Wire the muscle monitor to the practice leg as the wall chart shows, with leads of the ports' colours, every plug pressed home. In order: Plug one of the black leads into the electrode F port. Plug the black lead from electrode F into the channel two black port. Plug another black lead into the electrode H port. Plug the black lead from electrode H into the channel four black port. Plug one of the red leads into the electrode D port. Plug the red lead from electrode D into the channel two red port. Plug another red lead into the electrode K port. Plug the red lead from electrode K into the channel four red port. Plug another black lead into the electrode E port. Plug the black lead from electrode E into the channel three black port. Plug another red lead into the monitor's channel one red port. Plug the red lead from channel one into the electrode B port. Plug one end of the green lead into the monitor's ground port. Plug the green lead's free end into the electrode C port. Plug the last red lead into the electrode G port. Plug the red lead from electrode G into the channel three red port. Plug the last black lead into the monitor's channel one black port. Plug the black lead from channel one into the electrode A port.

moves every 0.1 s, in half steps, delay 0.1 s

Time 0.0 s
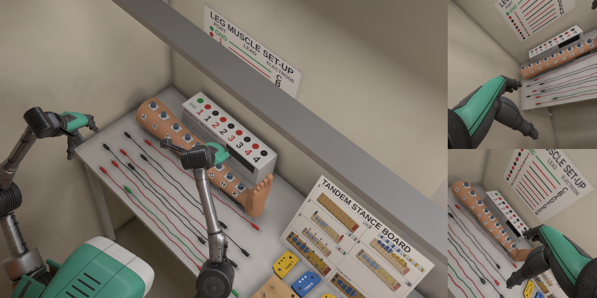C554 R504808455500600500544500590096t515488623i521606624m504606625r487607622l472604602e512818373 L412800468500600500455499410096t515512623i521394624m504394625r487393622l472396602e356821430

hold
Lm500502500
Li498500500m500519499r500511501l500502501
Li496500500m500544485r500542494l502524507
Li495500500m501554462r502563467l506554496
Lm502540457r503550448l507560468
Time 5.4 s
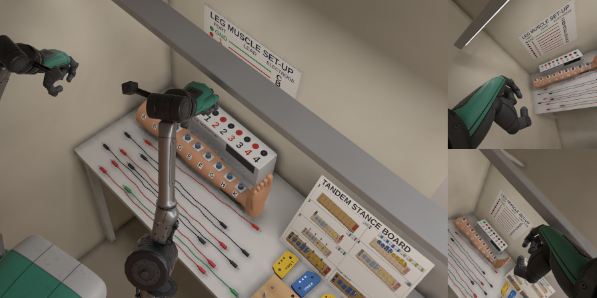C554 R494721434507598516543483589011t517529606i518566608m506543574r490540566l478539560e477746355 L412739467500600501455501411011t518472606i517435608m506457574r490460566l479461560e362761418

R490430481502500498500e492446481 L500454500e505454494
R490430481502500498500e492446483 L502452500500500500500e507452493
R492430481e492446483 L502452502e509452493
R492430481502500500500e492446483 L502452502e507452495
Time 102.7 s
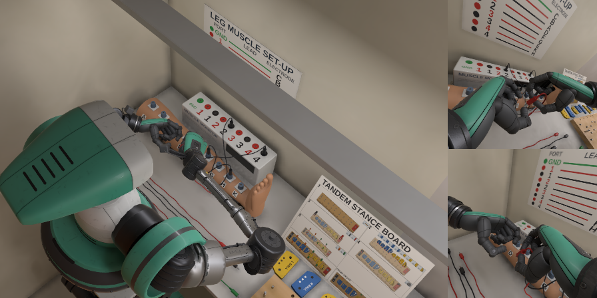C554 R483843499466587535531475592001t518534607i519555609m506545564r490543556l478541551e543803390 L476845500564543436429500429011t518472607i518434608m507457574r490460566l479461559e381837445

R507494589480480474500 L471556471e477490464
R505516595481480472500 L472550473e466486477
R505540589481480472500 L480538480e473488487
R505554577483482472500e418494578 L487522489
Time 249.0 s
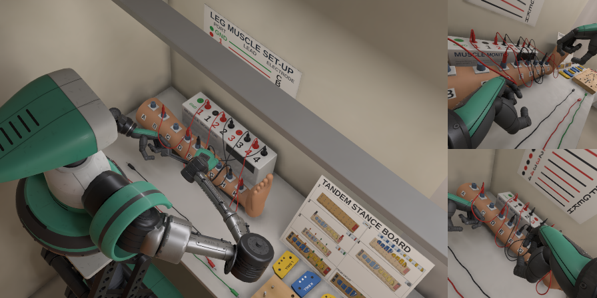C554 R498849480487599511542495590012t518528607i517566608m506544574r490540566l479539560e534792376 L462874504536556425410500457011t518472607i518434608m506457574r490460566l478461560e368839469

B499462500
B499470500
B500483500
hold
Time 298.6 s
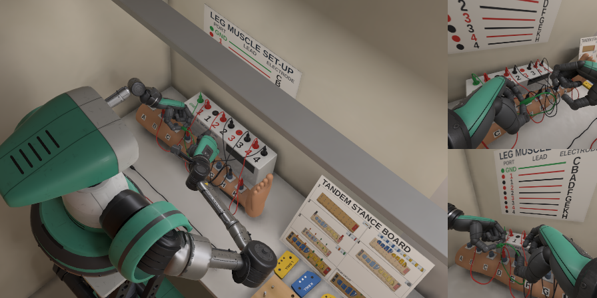C554 R494840505466569564564467569011t517528606i517566608m507543574r490540566l478539559e536809383 L483847519532575442416495447001t518465606i518444608m507455563r490457556l478458551e379828488

R482498538508502501500 L516496502497514490500
R492500517 L508498499
L502498498500502498500
hold
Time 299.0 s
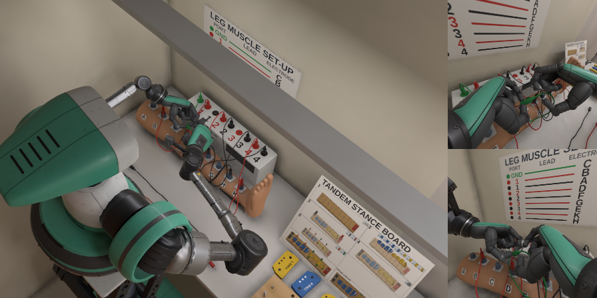C554 R490839514467565568565463566011t517528606i517566608m507543574r490540566l478539559e531813391 L487846519530571436410500457001t518466606i520444608m507455563r490457556l478458551e385828490

L500500500
hold
hold
R498504504502502500500 Lt500493497i501508495
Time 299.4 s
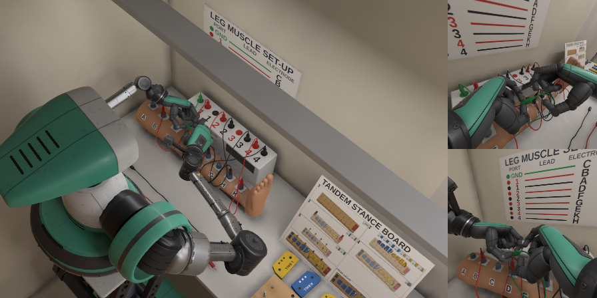C554 R490839514467565569565462566011t517528606i517566608m507543574r490540566l478539559e531813391 L487846519530571436410500457001t518466606i520444608m507455563r490457556l478458551e385828491

R497506510 Lt500492497i501509494
R494510516504504500500
R494512522m499500501
R490516521
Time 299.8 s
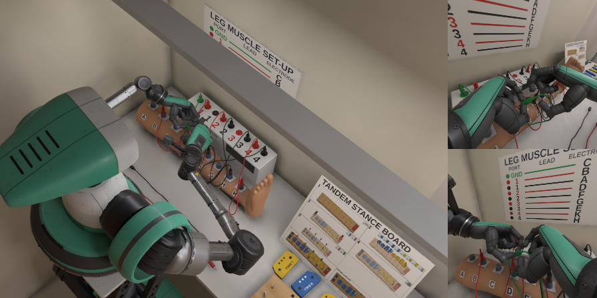C554 R489841516469564570566461564011t517528606i517566608m507543574r490540566l478539559e529815392 L487846519530571436410500457001t518466606i520445608m507455563r490457556l478458551e385828491

R492516519500502500500t500503500i500497500
R495514514t501505500i501495500
R497508510
Rt500503500i500495500
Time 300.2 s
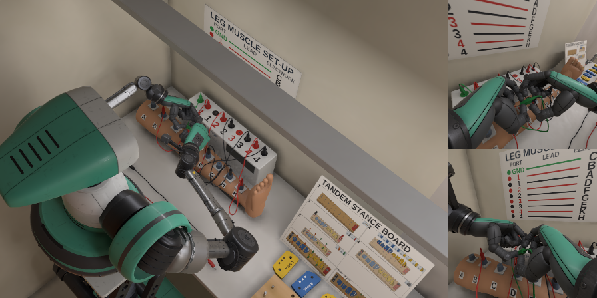C554 R488844520469564571567461564006t518531606i518562608m506543574r490540566l478539559e526817395 L487846519530571436410500457001t518466606i520445608m507455563r490457556l478458551e385828491

Ri500495500
Rt500502500
Rt500497500i501495500 Lt501494497i501507496
R498500500i501495500 Lt500498499i500502499
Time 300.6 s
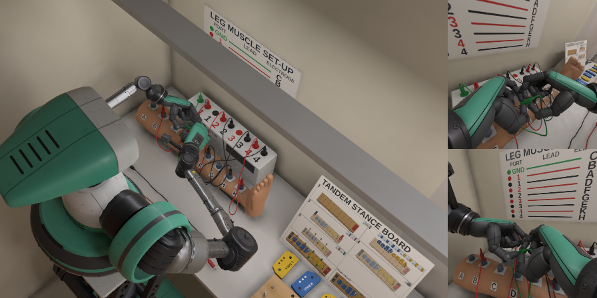C554 R488844520469563571567461564002t517533607i518559608m506543574r490540566l478539559e526817395 L487846519530571436410500457001t518466606i520445608m507455563r490457556l478458551e385828491

R498498500i501495500 L500496500t500501500i500499500
Rt500500499i500499499 Lt500501500
Rt500505498i500497497m500501499r500500499 L500494502t500502500i500498500
Rt501508497i501494496m501500497r500500497l501500497 L497488510t500503500i500497500
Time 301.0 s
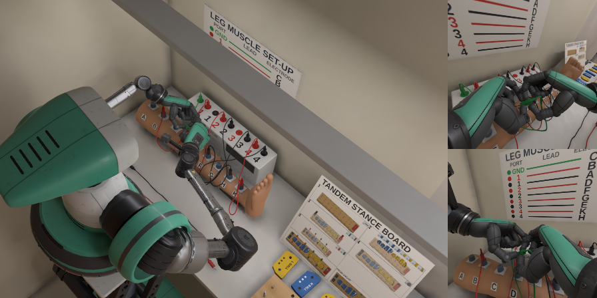C554 R488844520469564571567461564004t517531606i519556608m506543574r490540566l478539559e526817395 L487846519530571436410500457003t517467607i520444608m507455563r490457556l478458551e385828491

Rt501509497i502492496 L490478519t500506500i499492499m500500502r500501501l500501501
Rt501508497m500500497r500500497 L488474525t500506499i499490499m500501506r500501502l500500503
Ri501491495m500500497r500500497l501500498 L488476523t500502500i498494500r500502506l500501503
Rt501508496m500500497l500500498 L493484513m499500506r500501504l501502506
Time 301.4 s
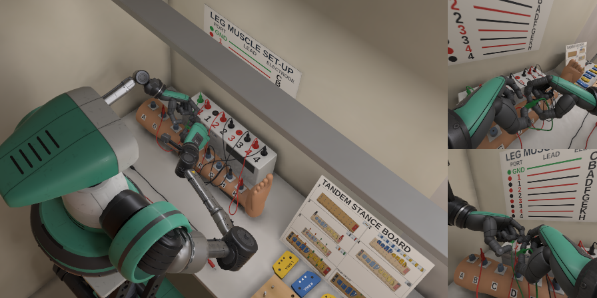C554 R487844520469564571567461564000t518534606i520556608m506543570r490540562l479539556e526817395 L485842523530571436410500457013t517473606i519435607m507456567r490458557l478459553e385826493

Rm500500497r500500497l500500498 Lm499500505r500501507
Rt501509496i502490495m500500497r500500497l500500498 L500500500t500499500m500500504r500501505l500500503
L500500500m500500503r500501503l500500502
R500500502t501511494i502488493m500500497r500501498l500501498 L498500500r500500502
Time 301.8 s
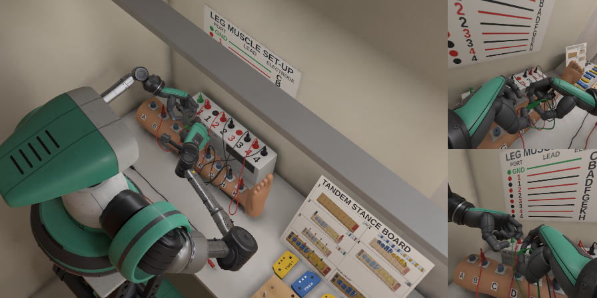C554 R487844520469564571567461564000t518534606i520556609m506543566r490540559l479539554e525817395 L485841525530571436410500457012t517472607i518434608m506456573r490460565l478460558e385826494

R497498506496498498500t502518490i502482488m500501498 L488504499m500500501r500500501
R493494511492496495500t502521487i503479485m500501498l500501499 L474512497502500500500l501500501
R486490521487492491500t503522486i505479484m500501499r499501499l500501499e512464539 L450528493506500501500
R479490530481488486500i505478484m500501499 L429542485510500501500
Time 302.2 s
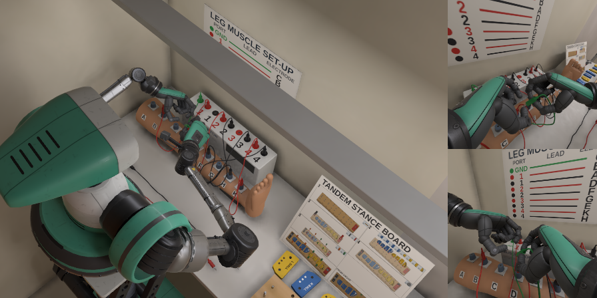C554 R487843522469567568565462566001t518534607i519555609m506544564r491541557l479541552e526816397 L481842524530572437410500457012t518472607i518434608m506456574r490460566l479461559e383826493

R474486538475486484500r500501499l500501499 L418554478518498500500
R470488539472484481500 L418560474524498500500
R470490539472484481500 L423560470530498501500
R472492539472484481500t503523485i505478483r499502499 L428556471534498501500
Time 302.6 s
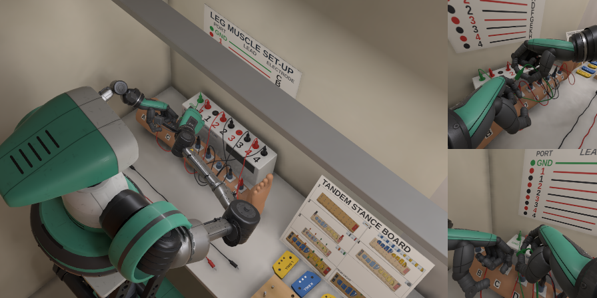C554 R481842529472580552553467578001t518534607i519555610m506545563r490542556l478542551e527805410 L465854520531580448410506456012t518472607i518434608m506456574r490460566l479461560e368827483

R474500540472486481500 L434552472536498501500
R476510538472486481500 L442548472536496501500
R481522532472484481500 L450544475534496501500
R488530525472484481500 L456538478532498501500
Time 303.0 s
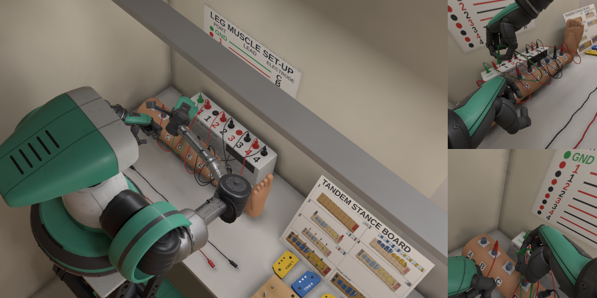C554 R477844536479592533541478589001t518534607i519555610m506545563r490543556l478542551e521795424 L452864516532590471412517457012t518472607i518434608m506456574r490460566l479461560e355825467

R494536520474486481500e450492537 L467526485526498501500
R499540514476486482500e447510529 L481516490518498500500
R501542508479488486500e452520521 L492508495
R503538506483492488500
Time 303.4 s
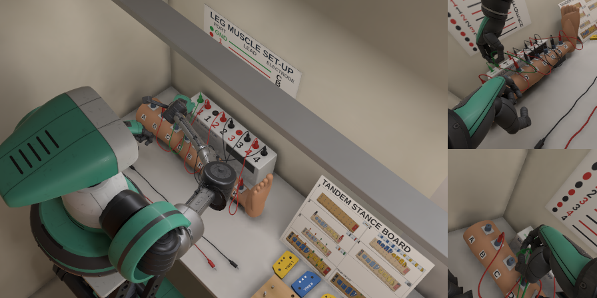C554 R476851539488598513529491595001t518534607i519555610m506545563r490543556l478542551e511792432 L446869513532594486412524459012t518472607i518434608m506456574r490460566l479461560e349823455

R502528504491496493500
R500514502
R500508498500498500500
R500502498
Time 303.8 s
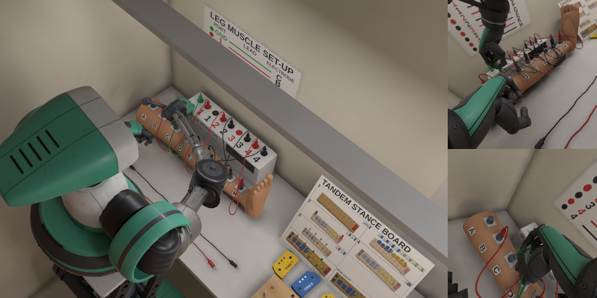C554 R476856540492599507526496596001t518534607i519555610m506545563r490543556l478542551e505794434 L446870514532594486412524459012t518472607i518434608m506456574r490460566l479461560e349823454

R500500500500500500500
hold
hold
hold
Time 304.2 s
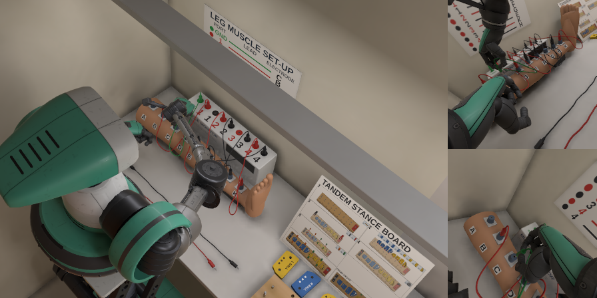C554 R476857540492599507526496597001t518534607i519555610m506545563r490543556l478542551e505794434 L446870513532594486412524459012t518472607i518434608m506456574r490460566l479461560e349823454

R498504500502500500500
R498508500504500502500t503525483i506476480
R500510500
R502508502
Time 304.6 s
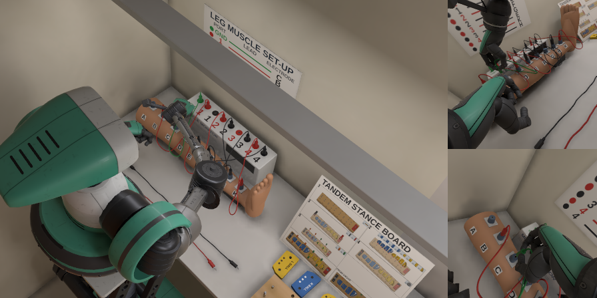C554 R476858540491599508526495596001t518534607i519555610m506545563r490543556l478542551e505795434 L446870513532594486412524459012t518472607i518434608m506456574r490460566l479461560e349823455

R502506502
R502506502
R502508500
R500510500
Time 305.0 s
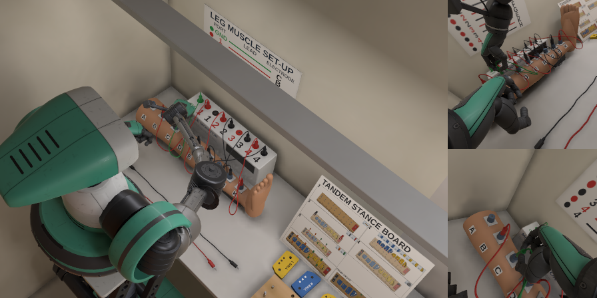C554 R476859540491599508526494596001t518534607i518555610m506545563r490543556l478542551e504795434 L446870514532594486412524459012t518472607i518434608m506456574r490460566l479461560e349823455

R500514498
R500514500
hold
hold
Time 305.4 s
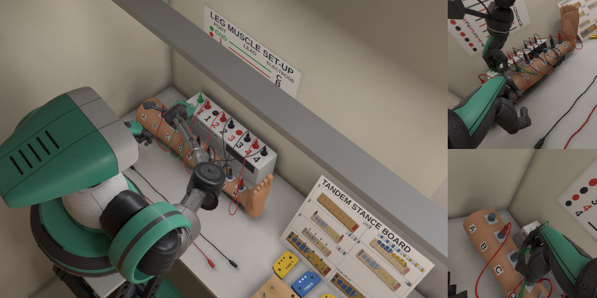C554 R476861540491599508526494596001t518534607i518555610m506545563r490543556l478542551e504796434 L446870513532594486412524459012t518472607i518434608m506456574r490460566l479461560e349823455

hold
R500514500
R500522500
R500530500
